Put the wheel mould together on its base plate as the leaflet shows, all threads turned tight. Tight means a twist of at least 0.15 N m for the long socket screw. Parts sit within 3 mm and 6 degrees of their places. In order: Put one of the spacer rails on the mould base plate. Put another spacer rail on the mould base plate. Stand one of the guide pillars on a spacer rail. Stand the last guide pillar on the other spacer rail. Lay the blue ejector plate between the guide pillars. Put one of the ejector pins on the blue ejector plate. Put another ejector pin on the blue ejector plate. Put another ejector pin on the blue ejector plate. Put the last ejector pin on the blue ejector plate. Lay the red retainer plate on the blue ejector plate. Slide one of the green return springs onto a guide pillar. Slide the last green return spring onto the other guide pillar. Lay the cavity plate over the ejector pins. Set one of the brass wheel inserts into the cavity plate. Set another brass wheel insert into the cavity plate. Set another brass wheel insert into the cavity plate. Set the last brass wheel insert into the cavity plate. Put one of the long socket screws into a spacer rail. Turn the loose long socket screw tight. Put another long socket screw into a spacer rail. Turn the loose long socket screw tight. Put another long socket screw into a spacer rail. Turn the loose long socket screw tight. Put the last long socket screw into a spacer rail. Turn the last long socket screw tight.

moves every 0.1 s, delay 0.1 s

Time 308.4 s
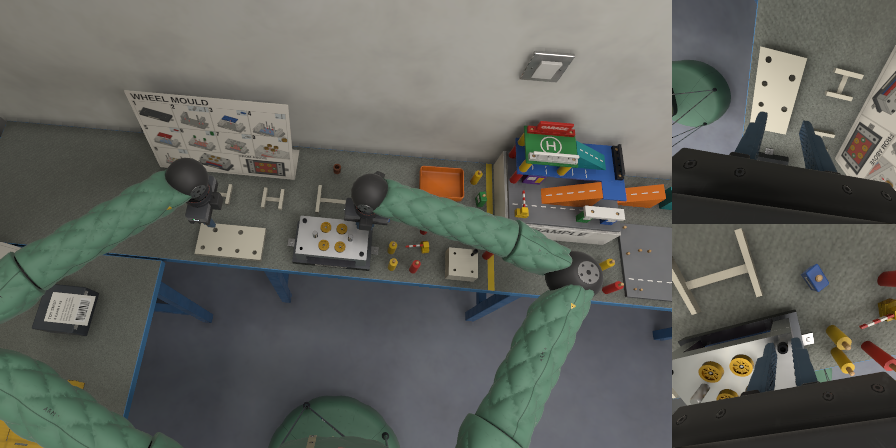C569 R518791357500600500600500499020e634750311 L419772356501600500509500600042e331702265

R500498499500442500500
R501499499500455500500e498503502
R501499499500477500500
R501498499
hold
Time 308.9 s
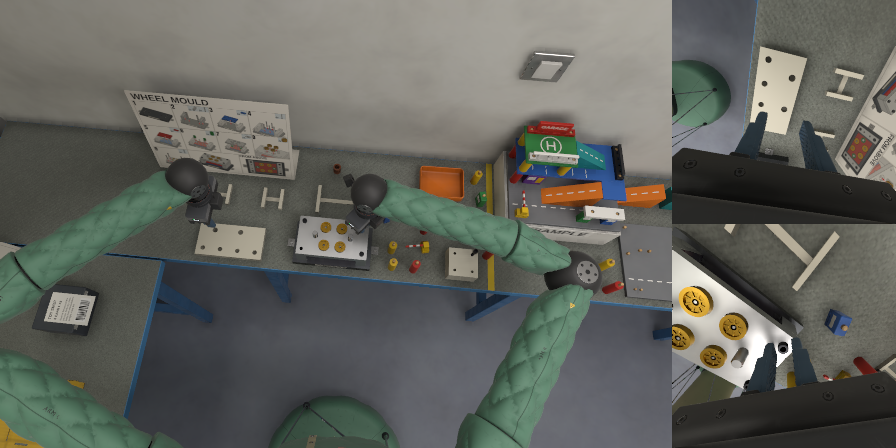C569 R517791357501600500568500573020e634750311 L419773356501600500509500600042e331702265

hold
R501499499500500501480
hold
hold
hold
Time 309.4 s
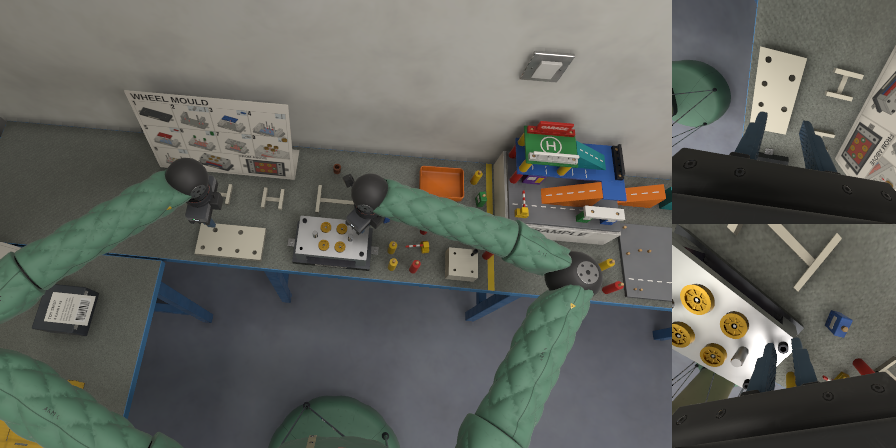C569 R517791357500600500568500574017e634750311 L419772356501600500509500600042e331702265

hold
hold
R501498500501513500500
R501498500501535500500
R501498500500551500500e498501502
R501498500500558500500
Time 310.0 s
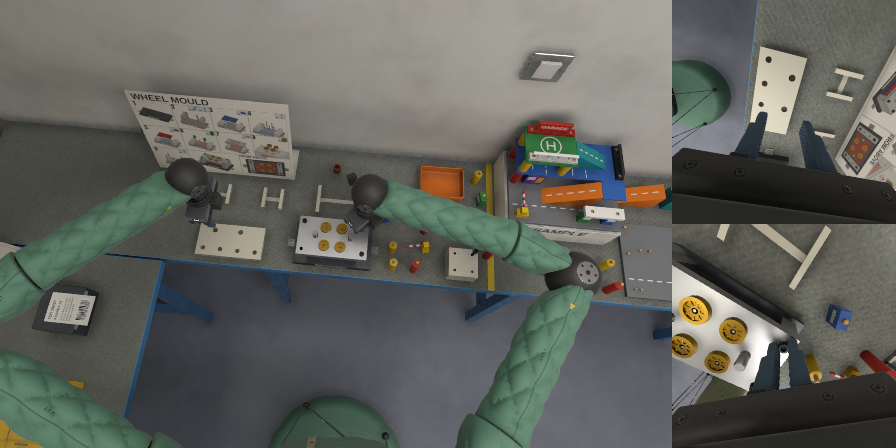C569 R517791357500600500582500558012e634751311 L419772356501600500509500600042e331702265

R502497500500558499500
R502497500501559499500e497499502
R502497500501558499500
R502497500501559500500e498496501
R502497500500558500500
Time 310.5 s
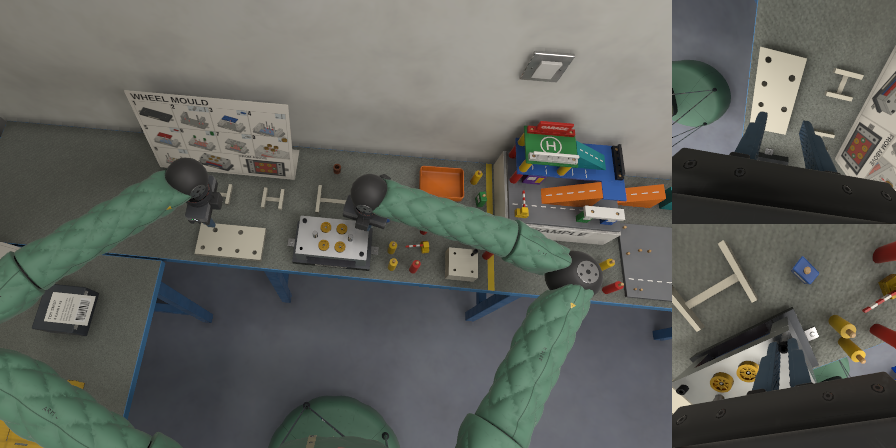C569 R517791357500600500591500459012e634750311 L418772356501600500509500600042e331701265

R503497500500558499500
R503497500500558499500
R503497499500559499500e497499502
R503497499500559499500
R503497499500559499500e497497502
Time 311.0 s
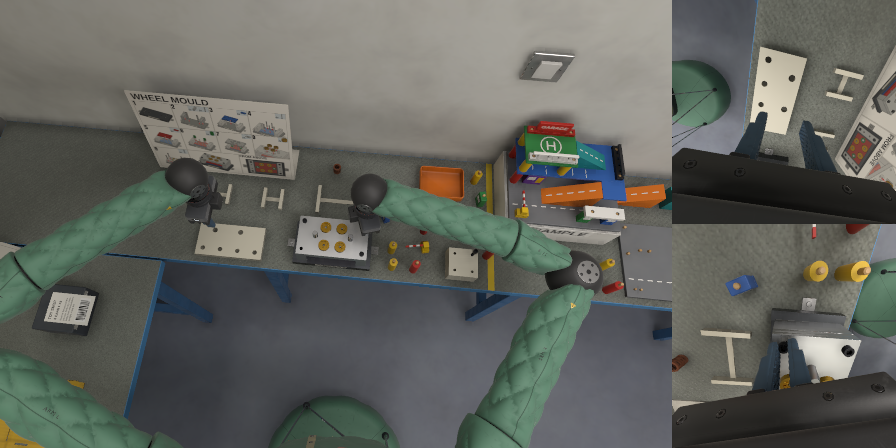C569 R517791357499600500501500400012e634749311 L418772356501600500509500600042e331701265

R503497499500559499500
R503497499500559499500e497498502
R503497498500559499500
R503497498500558500500e496497502
R503496498500558500500
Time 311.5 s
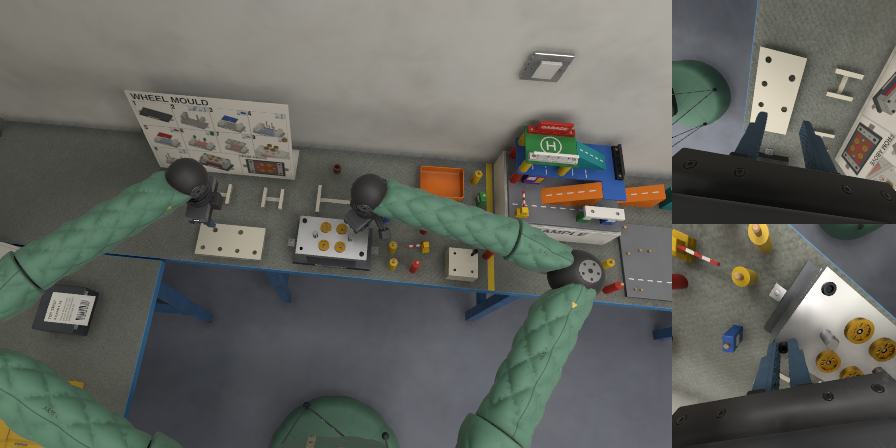C569 R517791357500600500419500441012e634747310 L418773356501600500509500600042e331701265

R503496498500557500500
R502496498499558499500e496499503
R502496498499558499500e495497503
R502496498500559500500e496496502
R502496498500559500500e499500501
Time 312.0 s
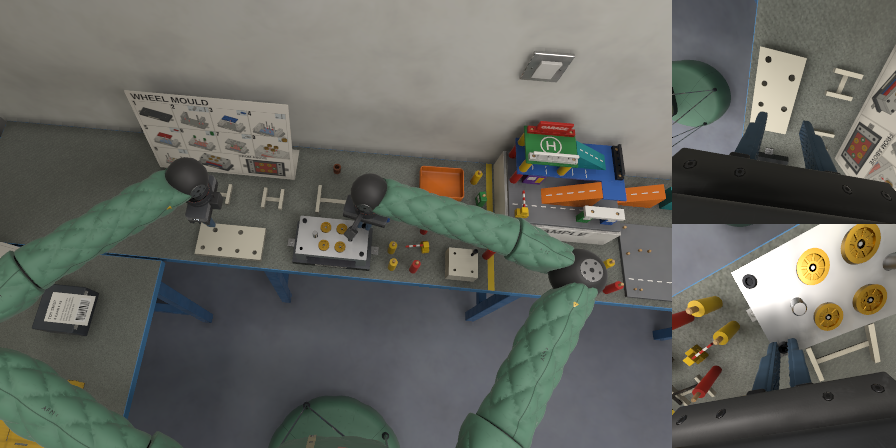C569 R517791357500600500408500538012e634745310 L419772356501600500509500600042e331701265

R502496498500559500500e497498502
R502496498500558500500e497499502
R501496498500546500500e497500502
R501496498500525500500
hold
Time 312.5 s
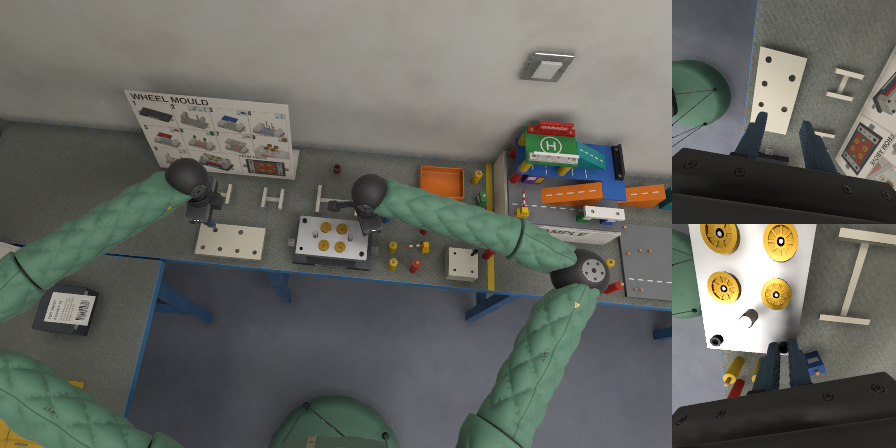C569 R517791357500600500481500598012e635744310 L419772356501600500509500600042e331701265

hold
hold
R501496499500500500510
R501496499500500500508
hold
hold
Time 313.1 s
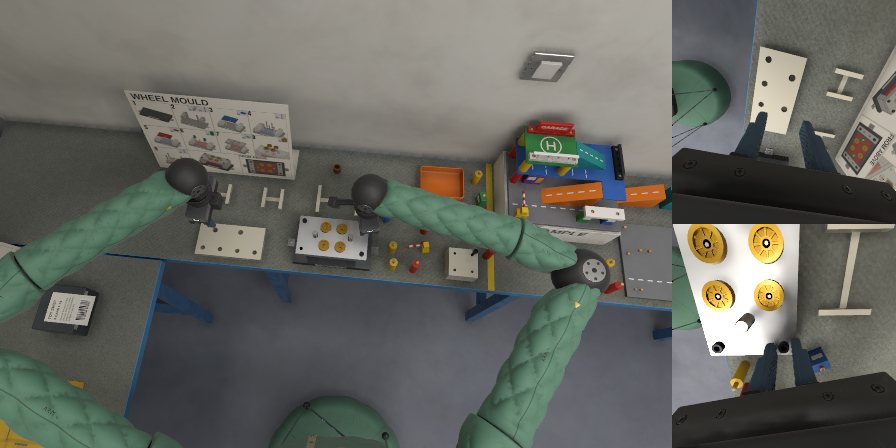C569 R517790357500600500487500599022e635744310 L419772356501600500509500600042e331701265

R501500499500487500500
R501500499500465500500
R501499499500449500500e495504503
R501498499500443500500
R501498499500442500500
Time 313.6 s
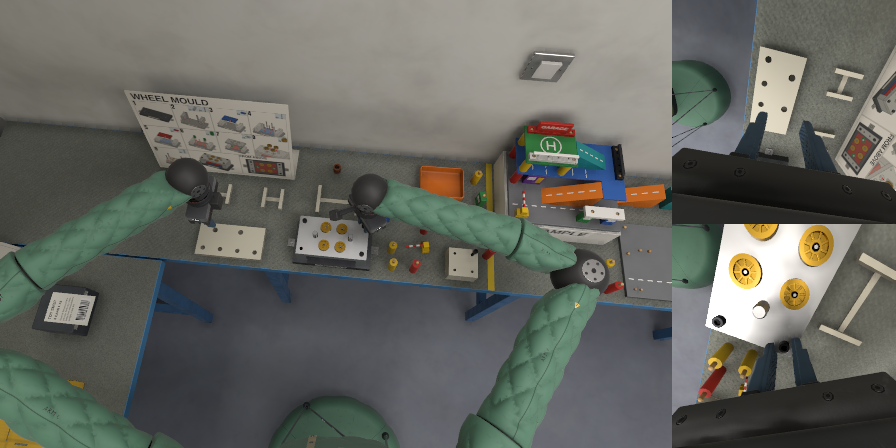C569 R517790357500600500440500580020e634745310 L419773356501600500509500600042e331702265

R501499499500442500500e496506503
R501499499500442500500
R501499499500442500500
R501500499500443500500e497505502
R501499499500443500500
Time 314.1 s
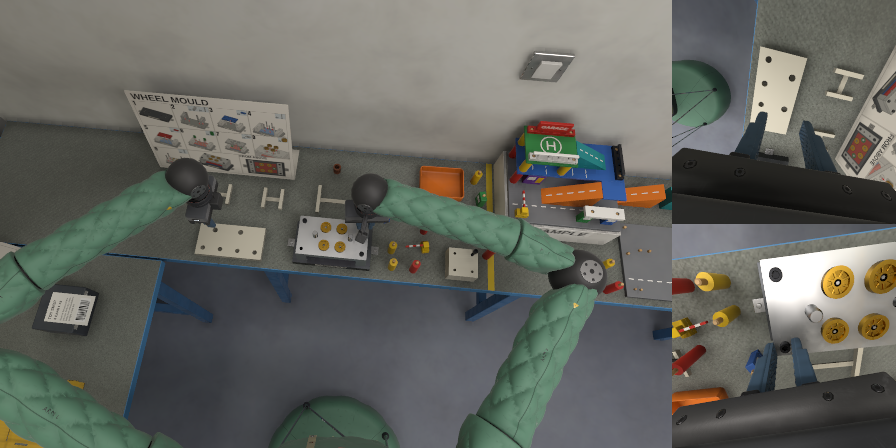C569 R517790357500600500401500488020e634747310 L419773356501600500509500600042e331701265

R501498499500443500500
R501498499500442500500e498504502
R501499499500441500500
R501499499500442500500
R500500499500442500500e498507502
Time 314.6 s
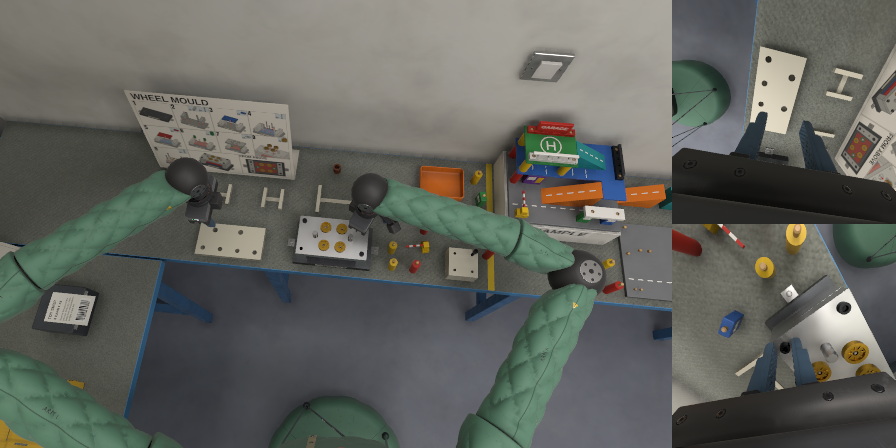C569 R518790357500600500460500408020e634747310 L419772356501600500509500600042e331701265

R500498499500442500500
R501498499500442500500e497503502
R501499499500442500500
R501499499500441500500
R501499499500442500500e497503502
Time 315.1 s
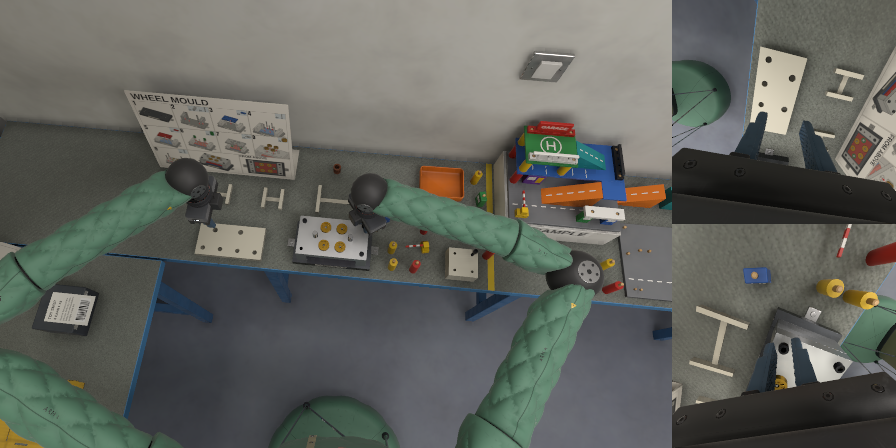C569 R517790357500600500559499419020e634749311 L419773356501600500509500600042e331702265

R501499499500442501500
R501498499500443501500
R501499499500443500500e497504502
R501499499501443500500
R500498499501442500500
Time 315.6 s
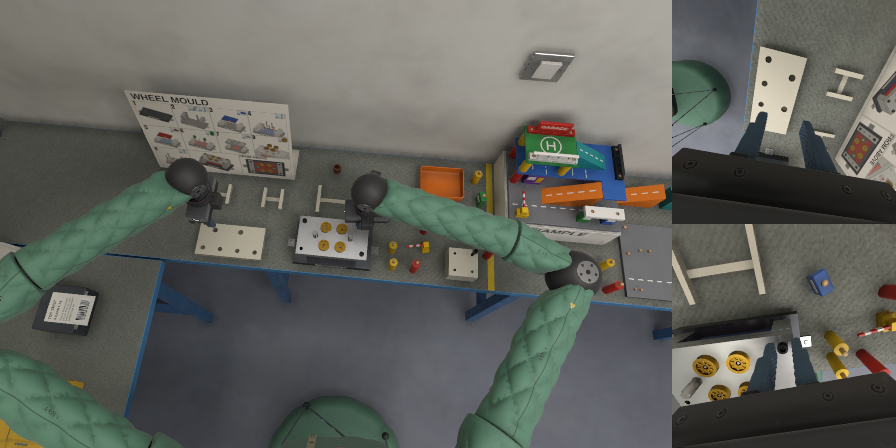C569 R518790357500600500599500511020e634750311 L419772356501600500509500600042e331702265

R501499499500443500500e497505502
R501498499500454500500
R501499499500476501500
hold
hold
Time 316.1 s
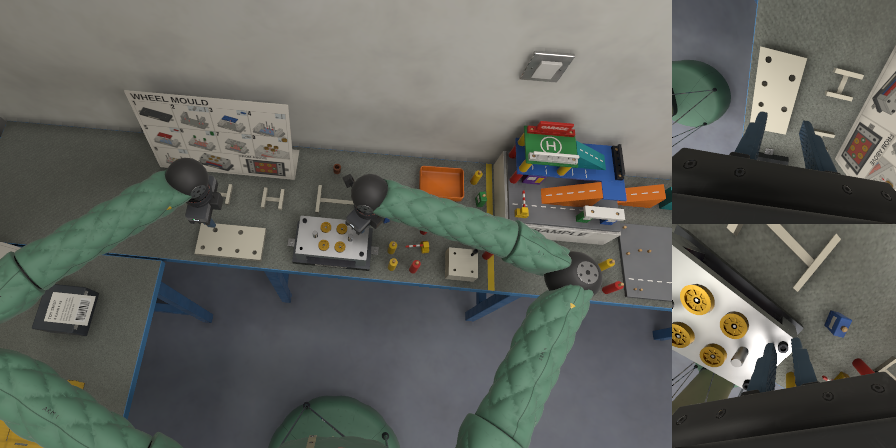C569 R517791357500600500567500574020e634751311 L419773356501600500509500600042e331701265

R501498499
hold
R501498499500500500480
hold
hold
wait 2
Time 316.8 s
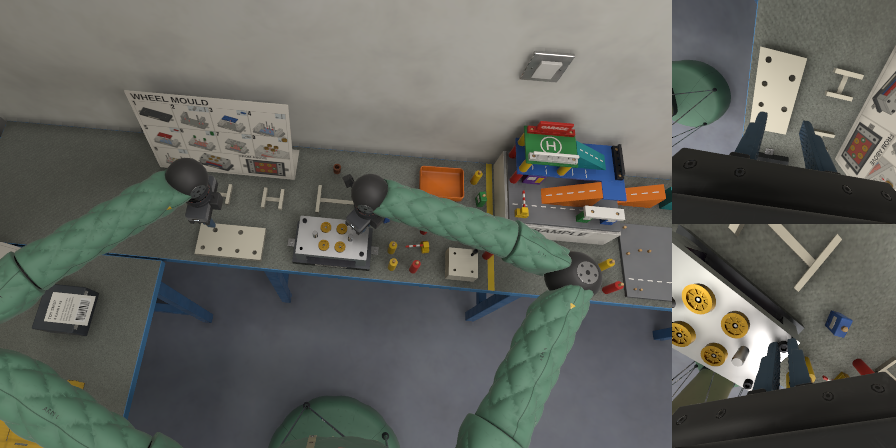C569 R517790357500600500567500574011e634751311 L418772356501600500509500600042e331701265

hold
R501499499500504500500
R501499499500523500500
R501499499500544500500e496499503
R501499499500555500500
R502498500500558500500
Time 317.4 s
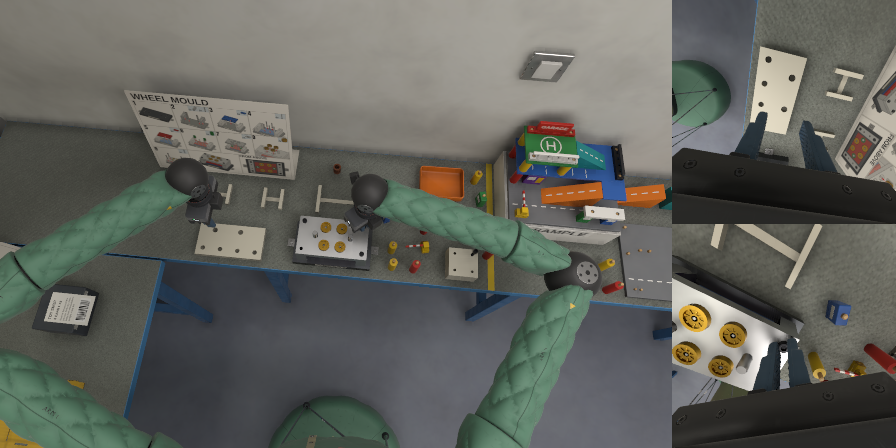C569 R517790357500600500587500549011e634751311 L419773356501600500509500600042e331701265

R502498500500559500500e497501503
R502498500500558499500
R502498500500559499500e496498502
R502498500500557499500
R502498500501557500500e499499501
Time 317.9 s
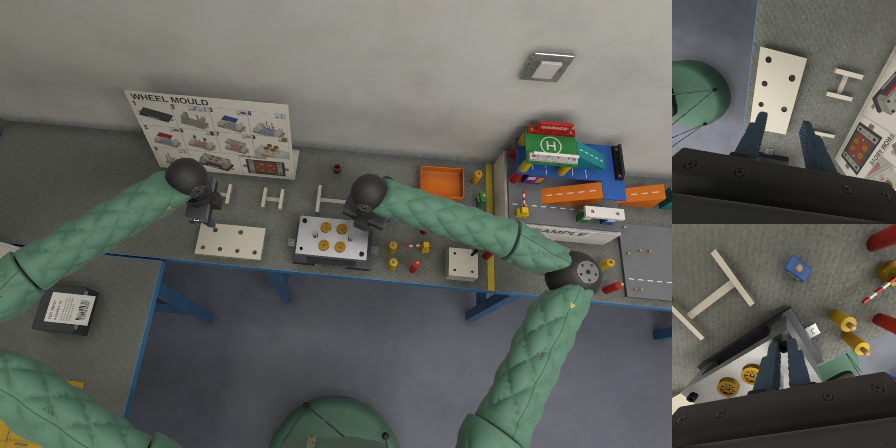C569 R517790357500600500586500449011e634750311 L418773356501600500509500600042e331701265

R503498499501558500500
R503498499500558499500e497498502 Le504500507
R503498499499557499500
R503498499500558499500
R503498499500558500500e498498501
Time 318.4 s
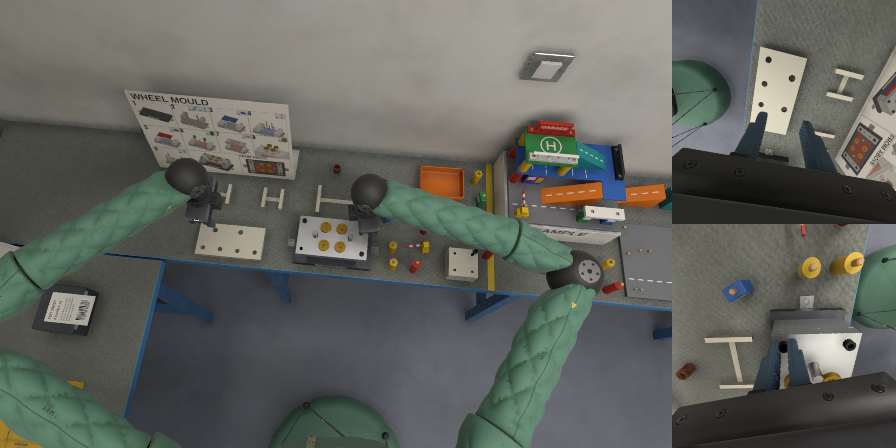C569 R517790357500600500501500400011e634748311 L418773356501600500509500600042e331701265

R503497499500558500500
R503497499500558499500
R503497498500558499500
R502497498500557500500e497498502
R502497498500557500500
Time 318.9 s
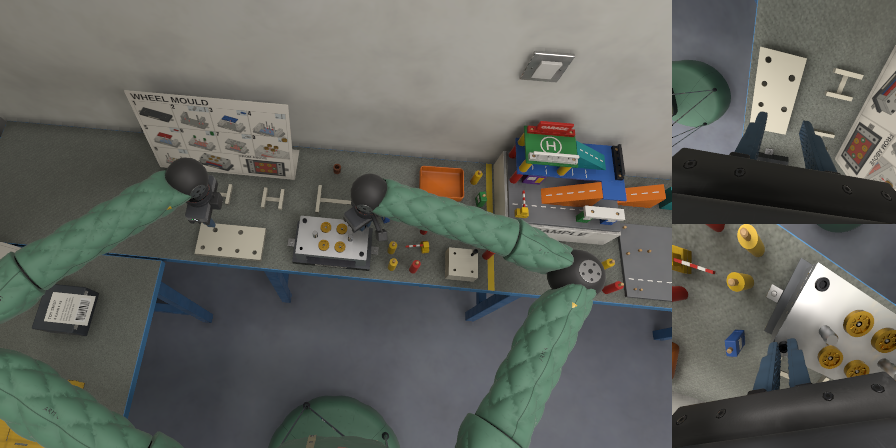C569 R517790357500600500414500449011e634747310 L418772356501600500509500600042e331702265

R502497498499557500500e497498502
R502497498499557500500
R502497498500558500500
R502497498500559499500e497497502
R502497498500558500500
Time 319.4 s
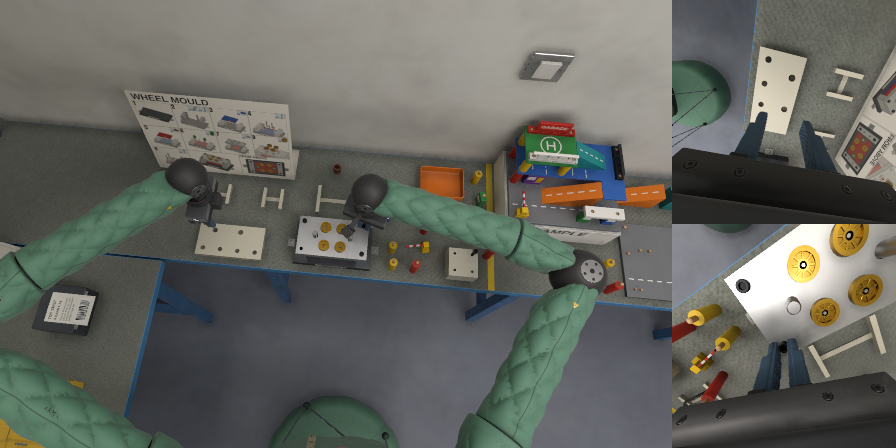C569 R517791357500600501418499557011e634745310 L419772356501600500509500600042e331702265

R502497498500558500500
R502497498500554500500e497499502
R502497499499535500500
R501497499500514500500
hold
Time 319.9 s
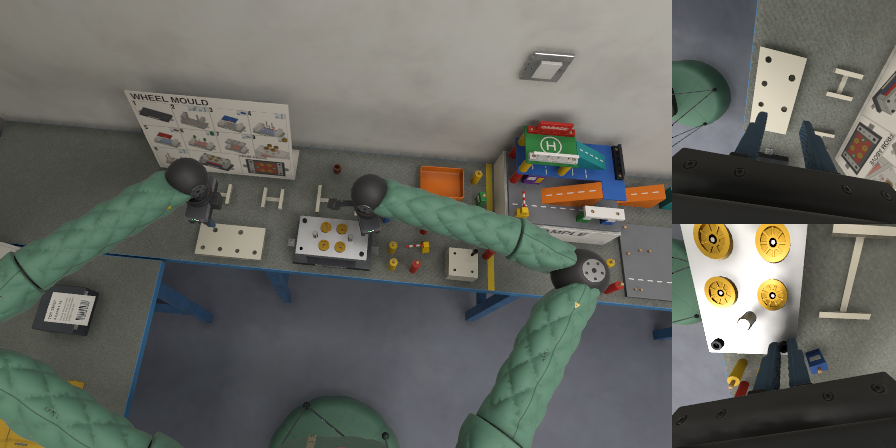C569 R517791357500600500485500599011e634744310 L419772356501600500509500600042e331701265

hold
R501497499500500500510
hold
hold
hold
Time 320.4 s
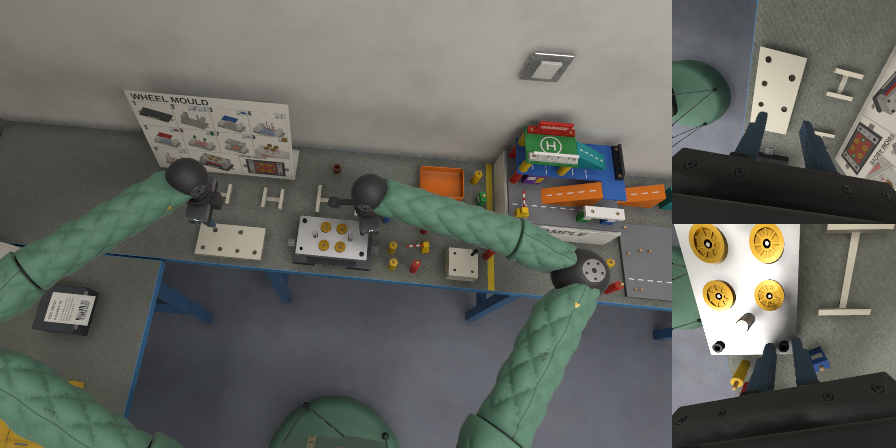C569 R517790357500600500487500599021e634744310 L419772356501600500509500600042e331702265

R501499499500496500500
R501499499500477500500
R501499499500456500500e498506502
R501499499500444500500
R501498499500441500500e497503502
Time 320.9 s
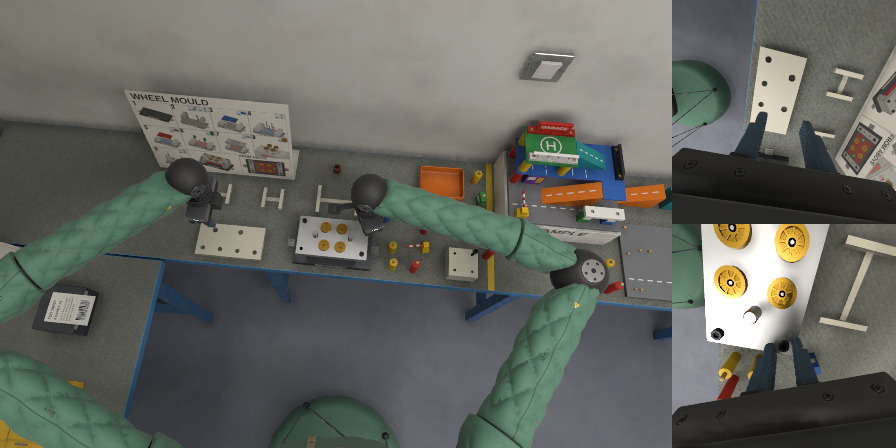C569 R517790357500600500458500591021e634745310 L419773356501600500509500600042e331701265

R501499498500443500500
R501499499500443500500
R501498499500442500500e498505502
R501499499500442500500
R501499499500443500500
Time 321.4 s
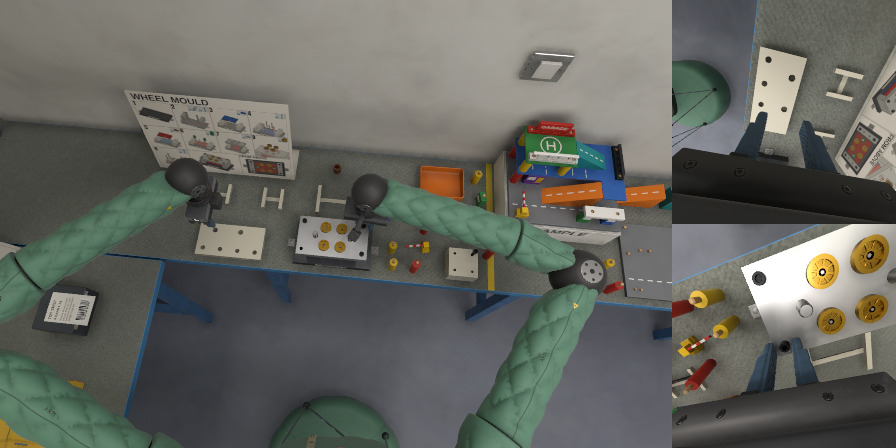C569 R517790357500600500400500508021e634746310 L419772356501600500509500600042e331702265

R501500499500443500500e495505503
R501499499500442500500
R501498499500442500500
R500499499500442500500e496505503
R501499499500441500500
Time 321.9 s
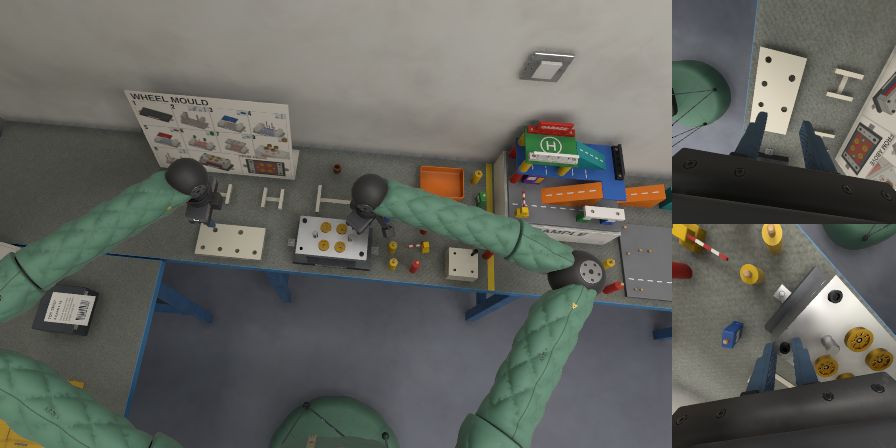C569 R517790357500600500442500419021e634748310 L418772356501600500509500600042e331702265

R501499499500442500500
R501499499500442500500e497504502
R501499499500443500500
R501498499500442500500
R501498499500443500500e498505502
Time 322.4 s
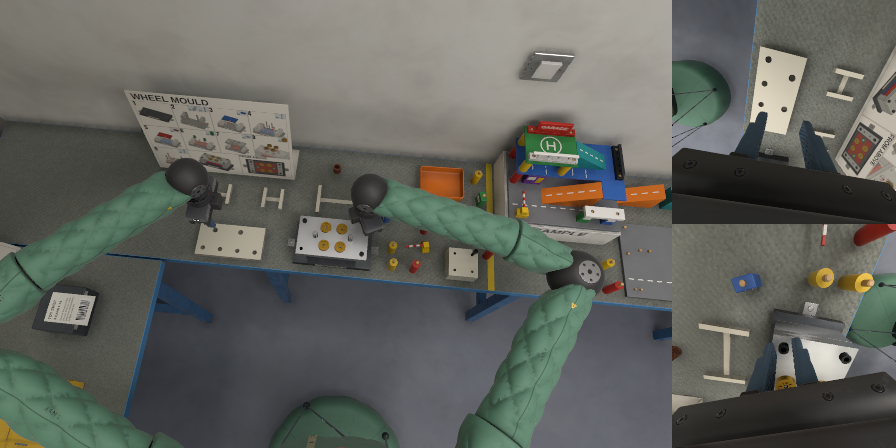C569 R517791357500600500542499409021e634749311 L419773356501600500509500600042e331702265

R501499499500441501500
R501499499500441501500e498504502
R501500499500442500500
R500498500501443500500e497503503
R500498499500443500500
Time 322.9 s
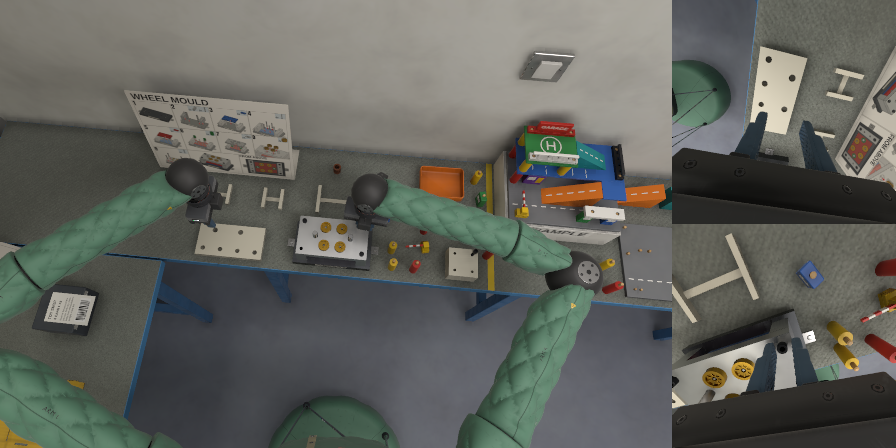C569 R518791357500600500600500490021e634750311 L419773356501600500509500600042e331701265

R501498499500442500500
R501499499500446501500e499503501
R501499499500465501500
R501498499500487500500
L501498499
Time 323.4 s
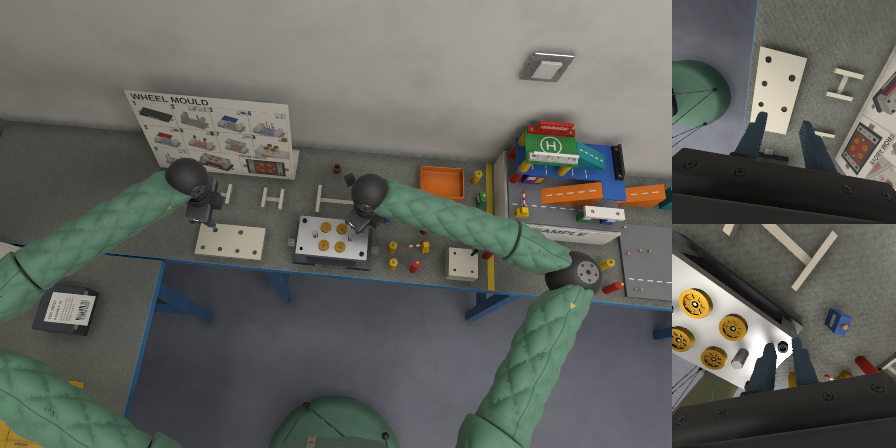C569 R517791357500600500569500573021e634750311 L419772356501600500509500600042e331701265

hold
R501499499500500500479
hold
hold
hold
hold
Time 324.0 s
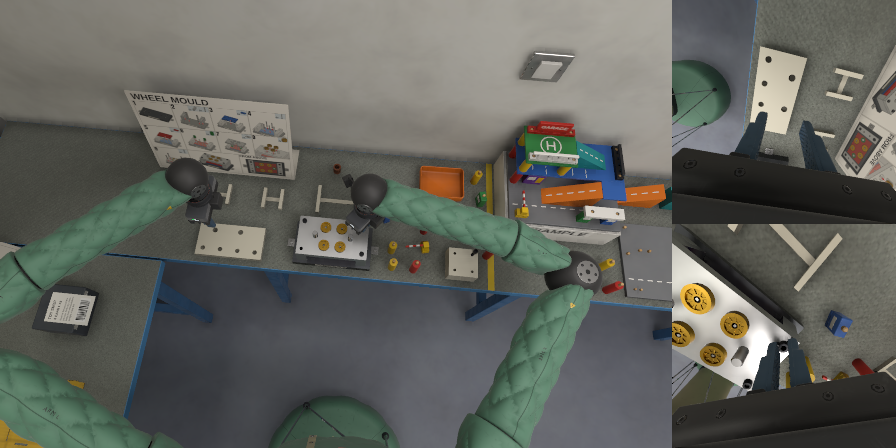C569 R517790357500600500567500574011e634750311 L419772356501600500509500600042e331701265

hold
R501499499500504500500
R501498499501523500500
R501498499501545500500
R501498500500555500500e498502502
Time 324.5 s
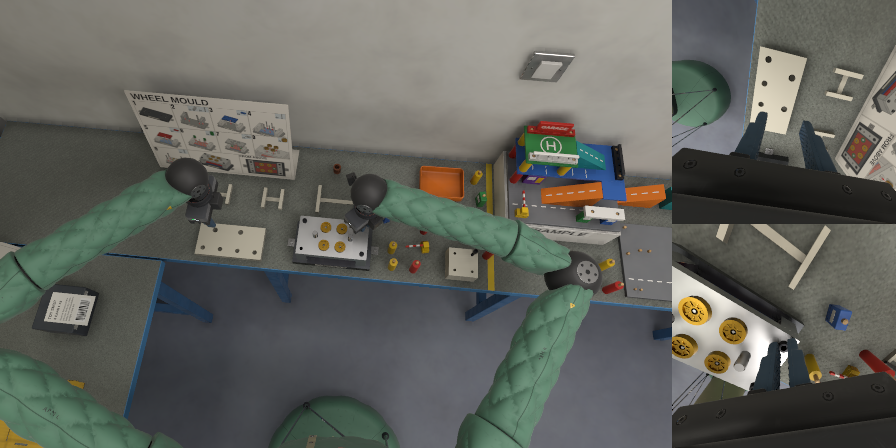C569 R517791357500600500581500558011e634750311 L419772356501600500509500600042e331701265

R502498500500558500500
R502498500501559500500e498498501
R502497500501558500500
R502497500500559500500
R502497500500558500500e497500502
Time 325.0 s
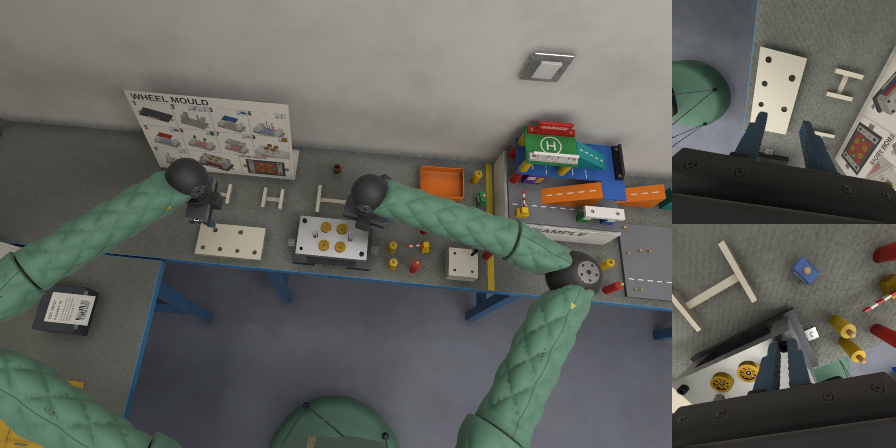C569 R517791357499600500591500459011e634750311 L419772356501600500509500600042e331702265

R502497500500557499500
R503497500500557499500e497497502 Le504500507
R503497499500558499500
R503497499501559499500
R503497499500557499500e497498502 Le504501505
